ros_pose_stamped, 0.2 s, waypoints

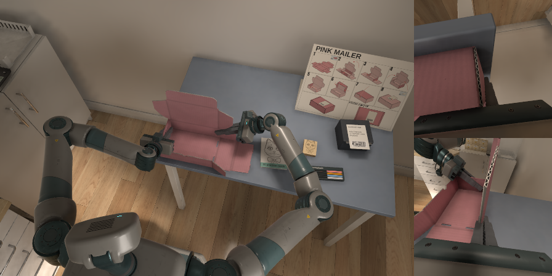R 677 -104 52, 0 83 -55, 100 0 1, 2. L 648 115 30, 85 1 -53, 1 100 2, 10. Base. Camera -22 -260 1207, 49 15 -86, 24 -97 -3
right_pose: {position: {x: 0.6772, y: -0.1041, z: 0.0525}, orientation: {x: -0.621, y: -0.625, z: -0.336, w: 0.332}}
right_gripper: {position: 0.0023}
left_pose: {position: {x: 0.6480, y: 0.1148, z: 0.0304}, orientation: {x: 0.008, y: 0.876, z: 0.009, w: 0.483}}
left_gripper: {position: 0.0100}
base: {forward: 0.0000, left: 0.0000, turn_left: 0.000}

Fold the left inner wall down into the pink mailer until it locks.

right_pose: {position: {x: 0.6769, y: -0.1028, z: 0.0444}, orientation: {x: -0.622, y: -0.627, z: -0.332, w: 0.332}}
right_gripper: {position: 0.0003}
left_pose: {position: {x: 0.6521, y: 0.1164, z: 0.0131}, orientation: {x: 0.008, y: 0.870, z: 0.021, w: 0.492}}
left_gripper: {position: 0.0078}
base: {forward: -0.0001, left: 0.0006, turn_left: 0.000}
